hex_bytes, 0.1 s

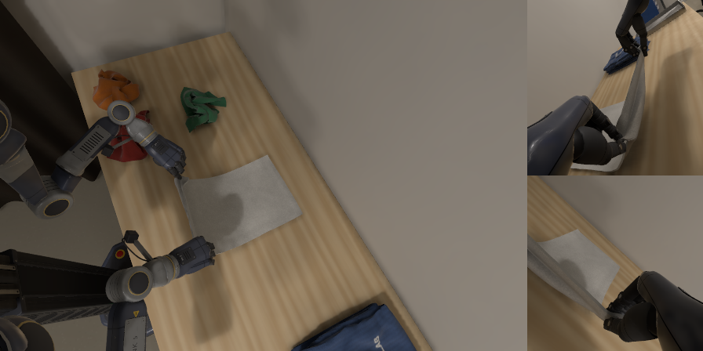R -101 782 106, 13 99 9, 82 -15 56, 0, tips 15 37 126, 22 51 126, 3 51 126, -12 47 121, -28 49 109. L -199 792 340, 24 96 -16, -78 29 55, 0, tips 15 -39 126, 16 -54 126, 7 -45 63, -10 -43 56, -22 -42 51. Base. Camera 950, 9 91 40, 100 -10 0

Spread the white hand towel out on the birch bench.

800800800800800800FFF800800800800800800800800800800800800800800800800800800800800800FFF800800800800800800800800800800800800800800800800800800
